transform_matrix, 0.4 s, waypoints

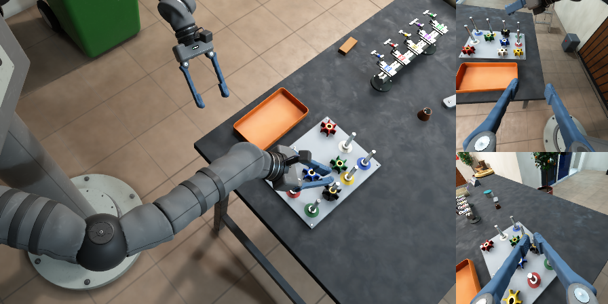R 859 -87 954, 86 12 -50, 14 -99 0, 8. L 564 136 947, 40 -65 -64, -85 -53 1, 60. Camera 590 -486 1846, 2 45 -89, 100 3 4
right matrix: 0.494 0.141 0.858 0.859 0.072 -0.990 0.121 -0.087 0.866 0.002 -0.499 0.954; gripper: 0.008
left matrix: 0.342 -0.849 0.403 0.564 -0.541 -0.528 -0.655 0.136 0.769 0.006 -0.640 0.947; gripper: 0.060

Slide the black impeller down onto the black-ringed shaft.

right matrix: 0.495 0.142 0.857 0.819 0.071 -0.990 0.123 -0.092 0.866 0.000 -0.500 0.976; gripper: 0.009
left matrix: 0.342 -0.849 0.403 0.564 -0.541 -0.529 -0.654 0.136 0.768 0.006 -0.641 0.947
